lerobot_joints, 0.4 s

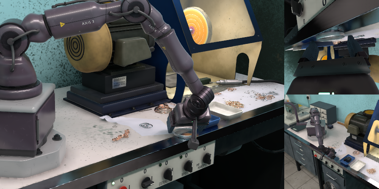R joints -11 70 0 76 58 56 42, 438 218 28, -19 68 -71, -97 -26 0, 84. Camera 359 -1096 528, -4 95 -30, 100 5 3
{"j1.pos": -11.2, "j2.pos": 70.2, "j3.pos": 0.0, "j4.pos": 76.1, "j5.pos": 58.4, "j6.pos": 55.8, "j7.pos": 42.1, "grip.pos": 89}

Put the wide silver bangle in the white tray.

{"j1.pos": -11.1, "j2.pos": 70.8, "j3.pos": 0.1, "j4.pos": 75.7, "j5.pos": 58.4, "j6.pos": 55.6, "j7.pos": 41.9, "grip.pos": 89}
